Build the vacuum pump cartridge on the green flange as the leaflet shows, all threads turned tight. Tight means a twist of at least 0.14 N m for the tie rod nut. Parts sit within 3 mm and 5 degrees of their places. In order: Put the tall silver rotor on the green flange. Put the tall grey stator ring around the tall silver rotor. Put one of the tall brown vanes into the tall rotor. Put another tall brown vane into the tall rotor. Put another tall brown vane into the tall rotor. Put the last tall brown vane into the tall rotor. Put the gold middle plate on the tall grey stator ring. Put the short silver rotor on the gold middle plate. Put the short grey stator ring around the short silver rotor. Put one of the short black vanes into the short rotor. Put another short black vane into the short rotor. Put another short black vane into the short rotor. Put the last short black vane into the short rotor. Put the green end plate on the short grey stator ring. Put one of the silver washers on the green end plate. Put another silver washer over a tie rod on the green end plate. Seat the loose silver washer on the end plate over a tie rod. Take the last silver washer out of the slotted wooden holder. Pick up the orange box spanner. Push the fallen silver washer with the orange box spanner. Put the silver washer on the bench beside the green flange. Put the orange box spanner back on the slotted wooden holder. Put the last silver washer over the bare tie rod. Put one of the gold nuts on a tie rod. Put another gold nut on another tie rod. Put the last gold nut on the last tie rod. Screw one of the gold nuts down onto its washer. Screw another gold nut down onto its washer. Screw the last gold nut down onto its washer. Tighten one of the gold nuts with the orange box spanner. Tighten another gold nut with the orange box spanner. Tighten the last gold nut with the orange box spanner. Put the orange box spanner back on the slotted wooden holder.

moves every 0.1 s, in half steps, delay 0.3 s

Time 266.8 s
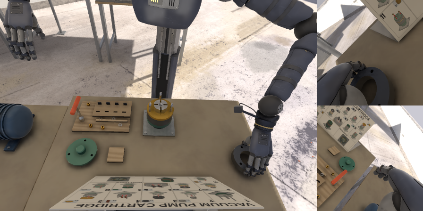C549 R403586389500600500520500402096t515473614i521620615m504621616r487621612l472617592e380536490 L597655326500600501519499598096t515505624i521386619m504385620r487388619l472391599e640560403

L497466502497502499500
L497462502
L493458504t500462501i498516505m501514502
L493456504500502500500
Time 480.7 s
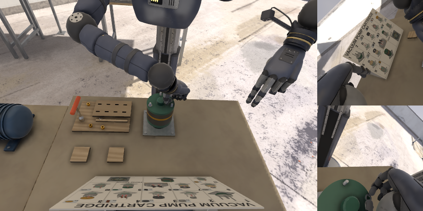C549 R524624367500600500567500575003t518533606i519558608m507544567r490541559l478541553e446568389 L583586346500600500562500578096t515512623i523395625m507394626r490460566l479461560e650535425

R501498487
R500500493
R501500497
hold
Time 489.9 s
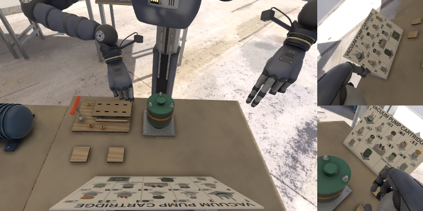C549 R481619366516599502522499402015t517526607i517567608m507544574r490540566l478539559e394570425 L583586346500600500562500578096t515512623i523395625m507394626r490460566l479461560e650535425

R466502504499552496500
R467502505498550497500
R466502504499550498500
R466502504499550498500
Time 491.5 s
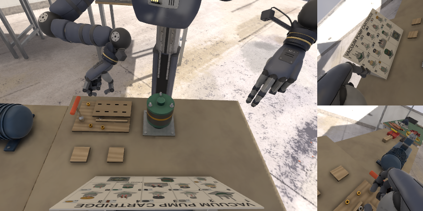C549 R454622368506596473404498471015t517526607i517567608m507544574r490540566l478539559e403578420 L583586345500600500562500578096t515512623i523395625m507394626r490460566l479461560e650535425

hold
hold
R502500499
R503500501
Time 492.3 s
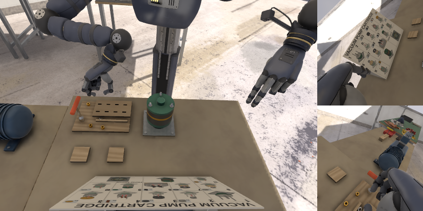C549 R454622368506596474404498471015t517526607i517567608m507544574r490540566l478539559e403578420 L583586345500600500562500578096t515512623i523395625m507394626r490460566l479461560e650535425

R471536500497540499500e504464471
R468558502500526500500e502510503
R476580504500512500500e506532515
R488592503e513536513
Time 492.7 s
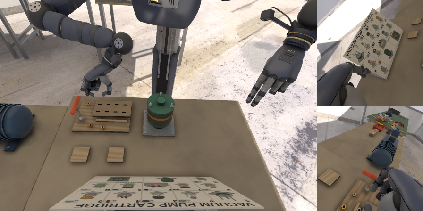C549 R451626368500596471400498493015t517526607i517567608m507544574r490540566l478539559e403570413 L583586345500600500562500578096t515512623i523395625m507394626r490460566l479461560e650535425

R497586502500500500500e517534508
R500572500e515528504
R502552499
R502536499
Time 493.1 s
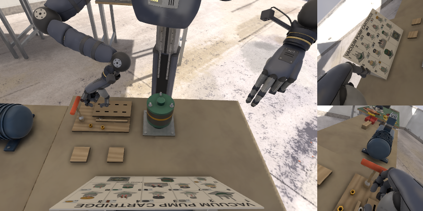C549 R447647369499596471400498499015t517526607i517567608m507544574r490540566l478539559e406577416 L583586346500600500562500578096t515512623i523395625m507394626r490460566l479461560e650535425

R499518503
hold
hold
R500500500
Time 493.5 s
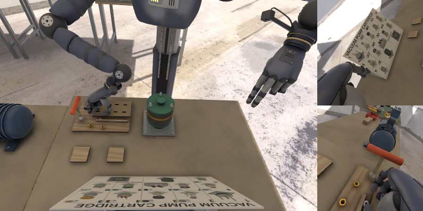C549 R447654368499596471400498499015t517526607i517567608m507544574r490540566l478539559e408581416 L583586345500600500562500578096t515512623i523395625m507394626r490460566l479461560e650535425

hold
hold
hold
R500504500509500499500
R499510498519500499500
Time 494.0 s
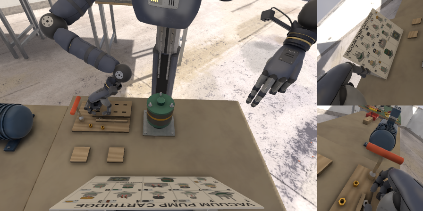C549 R447654369499596471400498499015t517526607i517567608m507544574r490540566l478539559e408581416 L583586345500600500562500578096t515512623i523395625m507394626r490460566l479461560e650535425

R501514497526500499500
R502514499528500498500
R499514498526500499500
R499514498522500500500
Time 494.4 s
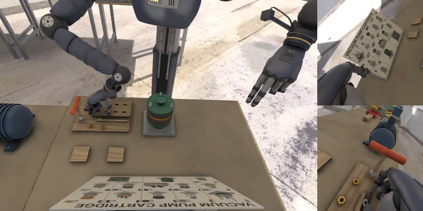C549 R447656369499599483400499498015t517526607i517567608m507544574r490540566l478539559e409581415 L583586346500600500562500578096t515512623i523395625m507394626r490460566l479461560e650535425

R500514500513500498500
R498516501506500498500e507500496
R498516501e507500496
R500512500
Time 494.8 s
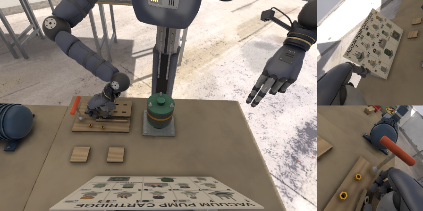C549 R447659369500600500400500498015t517526607i517567608m507544574r490540566l478539559e412582413 L583586345500600500562500578096t515512623i523395625m507394626r490460566l479461560e650535425

hold
R500502500
Rt500501500
hold
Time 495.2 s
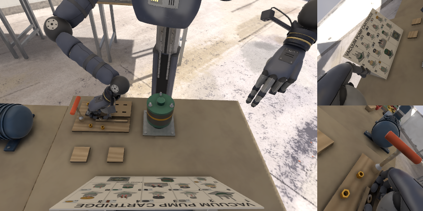C549 R447661369500600500400500498014t517526607i517567608m507544574r490540566l478539559e413582412 L583586346500600500562500578096t515512623i523395625m507394626r490460566l479461560e650535425

hold
R500498500489500502500
R502494499476500504500
R503494501472500505500
R503496501471500503500
R503500501473500504500
R501502502481500503500
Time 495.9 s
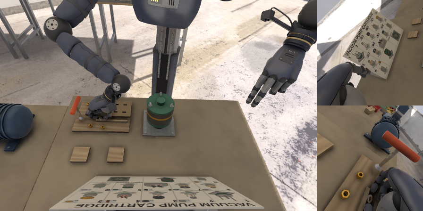C549 R448661369498599486400498498014t517527607i517567608m507544574r490540566l478539559e412583414 L583586346500600500562500578096t515512623i523395625m507394626r490460566l479461560e650535425

R500502500489500502500t501499500
R500500500496500501500
hold
hold
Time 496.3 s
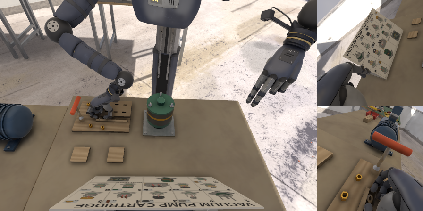C549 R448660368496596472400496499014t517527606i517567608m507544574r490540566l478539559e411585416 L583586346500600500562500578096t515512623i523395625m507394626r490460566l479461560e650535425

Rt500504500i500496500
Ri500495500
Rt500504500i501495500
R499502498t500503500i501495500
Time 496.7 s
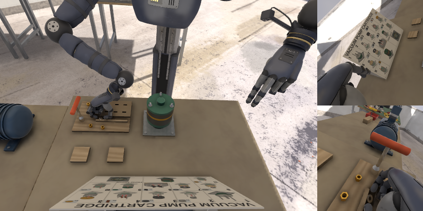C549 R448660368496596471400496499013t517527606i517567608m507544574r490540566l478539559e411585416 L583586346500600500562500578096t515512623i523395625m507394626r490460566l479461560e650535425

Ri501495500
Rt500502500i500495500
Rt500503500i500495500
Rt500504500i500495500
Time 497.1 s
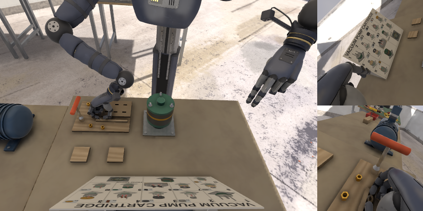C549 R448660368496596471400496499005t517531606i518559608m507544574r490540566l478539559e411585416 L583586346500600500562500578096t515512623i523395625m507394626r490460566l479461560e650535425

Ri501494499
Rt500503500
Rt500503500
Rt500503500
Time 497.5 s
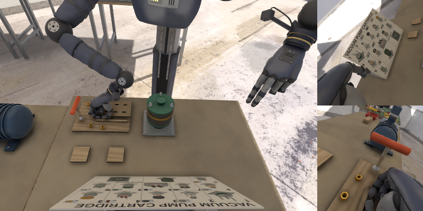C549 R448660368496596471400496499000t517535606i519554608m507544574r490540566l478539559e411585416 L583586346500600500562500578096t515512623i523395625m507394626r490460566l479461560e650535425

Rt500504500
Rt500504500i500498500
Rt500504500
Rt500505500
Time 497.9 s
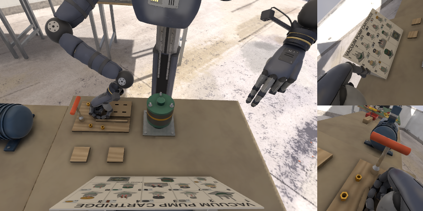C549 R448661368496596471400496499000t517538606i519553608m507544574r490540566l478539559e411585416 L583586346500600500562500578096t515512623i523395625m507394626r490460566l479461560e650535425

Rt500502498i500497498
Rt501504497i501495497m500500497r500500497l501501498
Rl501501497
R501496497m500500497r500500497
R501492497m500500497r500500497l501501498
R501488497m500500497l500500498e497490492
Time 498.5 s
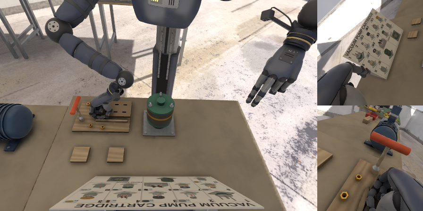C549 R448661368496596471400496499000t518541606i519552608m507544572r490540563l479540557e411585416 L583586346500600500562500578096t515512623i523395625m507394626r490460566l479461560e650535425

R500486500m500500497r500500497l500500498
R499484503m500500497r500501497l500500498
R499484503m500500497l500501498
R500490500m500500497r500501498
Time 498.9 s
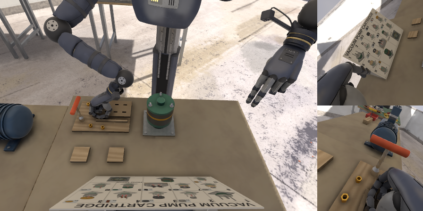C549 R448658368496596471400496499000t518540606i519552608m507544568r490540560l479540554e411583415 L583586345500600500562500578096t515512623i523395625m507394626r490460566l479461560e650535425

Rm500501498r500501499l500501499
R500500500t500502499i500497498
Rm499500501r500500501l501500501
Rm499499502
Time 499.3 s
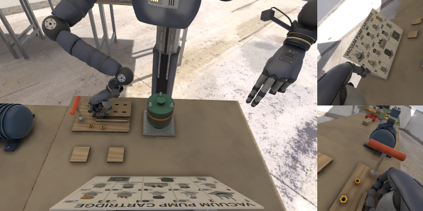C549 R448656368496596471400496499000t518540606i519552608m507545565r490542558l478541552e410582415 L583586346500600500562500578096t515512623i523395625m507394626r490460566l479461560e650535425

Rm500499503r500500502l501499502
R500500500502500499500
R500500500509500499500t500498500i500502500m500500502r500500502l500500502
R497498499518500498500t500491502i499510500m500500502r500500503l501499503
R499498498527500496500t500487500i498515500m500500502r500501504l501498503
R497500499531500496500t500488501i498513500m500500502r500500502l500498503
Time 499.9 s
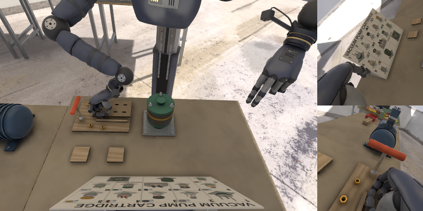C549 R448656368497596474400496499000t517540606i519552608m507544568r490542560l479540555e410582415 L583586346500600500562500578096t515512623i523395625m507394626r490460566l479461560e650535425

R498500501528500495500t500494500i499507500m500500505r500500502l500500502
R498498501522500497500t500498500l500500501
R500498500513500498500r500499501l500501501
Rr500499501
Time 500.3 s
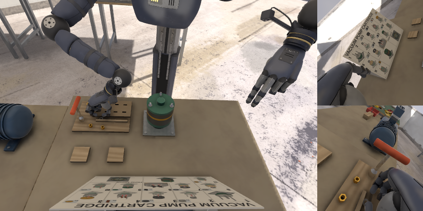C549 R447656369499600492400499498013t517527607i517566608m507543570r490542564l479538558e411581413 L583586345500600500562500578096t515512623i523395625m507394626r490460566l479461560e650535425

hold
Rr500499501
hold
hold
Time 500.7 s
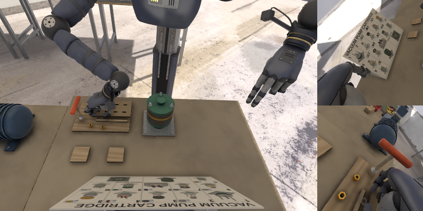C549 R448656369500600500400500498014t517527607i517568608m507543574r490540566l479539559e412580412 L583586346500600500562500578096t515512623i523395625m507394626r490460566l479461560e650535425

R502508499e505498494
R504514499498500501500
R503516501
R501516502
R500514500
R500512500
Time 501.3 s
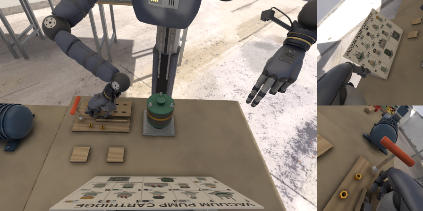C549 R448658369500600499400500498014t517527607i517568608m507543574r490540566l479539559e413581412 L583586345500600500562500578096t515512623i523395625m507394626r490460566l479461560e650535425

R500510500
R500508500
R500506500
hold
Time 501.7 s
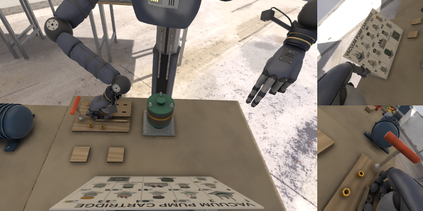C549 R448661369500600499400500498014t517527606i517568608m507543574r490540566l479539559e414582412 L583586346500600500562500578096t515512623i523395625m507394626r490460566l479461560e650535425

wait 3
Rt500505500i500495500
hold
hold
R498502501i500495500
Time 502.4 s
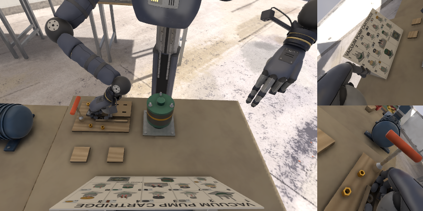C549 R448662369500600499400500498013t517527606i517567608m507543574r490540566l479539559e414582412 L583586346500600500562500578096t515512623i523395625m507394626r490460566l479461560e650535425

hold
Rt500503500i501495501
Rt500503500i501495501
Rt500504500i501495500
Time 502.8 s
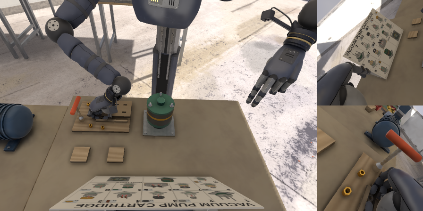C549 R448662369500600499400500498007t518530607i518561608m507543574r490540566l479539559e414583412 L583586346500600500562500578096t515512623i523395625m507394626r490460566l479461560e650535425

Rt500501500i500499500
Rt500502498i500498498r500500499
Rt500503497i500496497m500500497r500500497l500500497
hold
Rt500504498i501495498m500500497r500500497
Rm500500497r500500497l501501498
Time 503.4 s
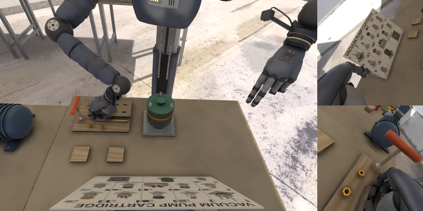C549 R448662369500600499400500498004t518532607i518558608m507543574r490540565l479539559e414582412 L583586346500600500562500578096t515512623i523395625m507394626r490460566l479461560e650535425

hold
R500498500m500500497r500500497l501501498
R500492500
R499488498m500500497r499501498l500500498
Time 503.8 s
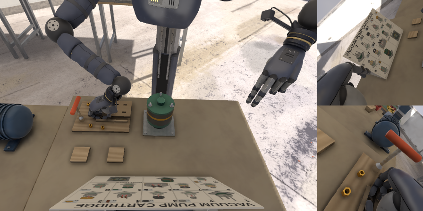C549 R448662369500600499400500498004t518533607i518558608m507544569r491540561l479540556e414582412 L583586346500600500562500578096t515512623i523395625m507394626r490460566l479461560e650535425

R500484500t501503498
R500482500t501502498i501496498m500501499r499502499
R500486500m500500501r500501500
Rr500501501l500500501
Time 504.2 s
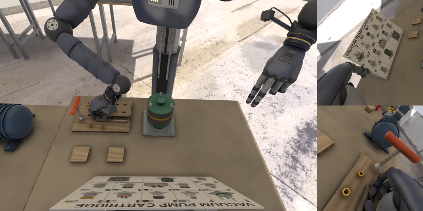C549 R448660369500600499400500498003t517533607i518558608m507544566r490540559l479541554e413582412 L583586345500600500562500578096t515512623i523395625m507394626r490460566l479461560e650535425

R500498500m500500502
hold
hold
R500482500500498500500
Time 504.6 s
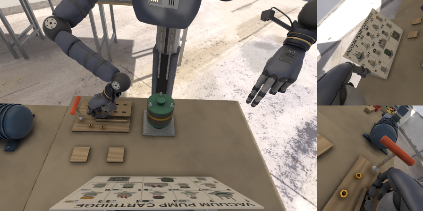C549 R448658369500600499400500498004t518533607i519558608m507544567r490542559l478541554e413581412 L583586345500600500562500578096t515512623i523395625m507394626r490460566l479461560e650535425

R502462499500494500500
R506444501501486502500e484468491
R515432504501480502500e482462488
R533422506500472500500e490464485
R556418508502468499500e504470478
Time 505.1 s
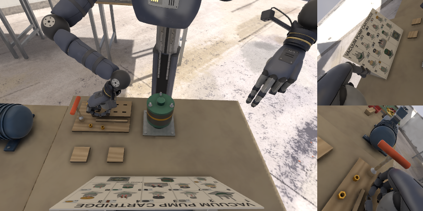C549 R449650369499600500400499493004t518533607i519558608m507544568r490542560l478541554e410577411 L583586345500600500562500578096t515512623i523395625m507394626r490460566l479461560e650535425

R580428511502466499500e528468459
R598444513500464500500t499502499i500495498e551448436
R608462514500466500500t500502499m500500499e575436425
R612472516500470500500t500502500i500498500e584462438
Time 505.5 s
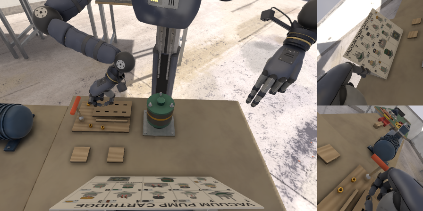C549 R458635371500600500404500473003t518533606i519557608m507544568r490542560l478541554e412570406 L583586346500600500562500578096t515512623i523395625m507394626r490460566l479461560e650535425

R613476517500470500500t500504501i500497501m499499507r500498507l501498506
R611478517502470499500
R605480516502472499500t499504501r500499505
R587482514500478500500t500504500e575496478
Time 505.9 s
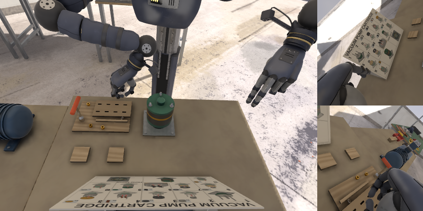C549 R482627374500600499414499450000t518536605i519553607m507544567r490542560l478540554e429562392 L583586345500600500562500578096t515512623i523395625m507394626r490460566l479461560e650535425

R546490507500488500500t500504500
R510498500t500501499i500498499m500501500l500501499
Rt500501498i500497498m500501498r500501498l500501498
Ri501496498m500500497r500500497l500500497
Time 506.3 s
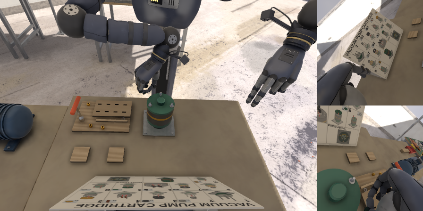C549 R503622377499600500425499434000t518540607i519552608m506543574r490540566l479539560e444562388 L583586346500600500562500578096t515512623i523395625m507394626r490460566l479461560e650535425

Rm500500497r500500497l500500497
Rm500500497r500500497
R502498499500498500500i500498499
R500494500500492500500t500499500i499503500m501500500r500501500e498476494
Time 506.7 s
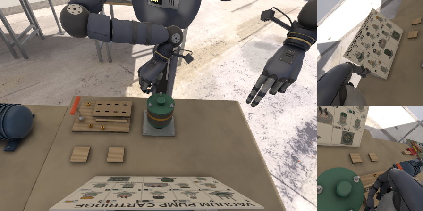C549 R502623377500600500425500434000t517540606i519551607m506543572r490540564l479539558e444562388 L583586346500600500562500578096t515512623i523395625m507394626r490460566l479461560e650535425

R496490501500482500500t500492502i498511501m500500502r500500502l501500502e493456490
R493488500500474500500t500489499i498515500m500500505r500500504l501499502e486456493
R489492498500468500500t500489500i498513500m500499503r500499503l500500502
R485502496500460500500i499507500m500500502r500500502l500500502
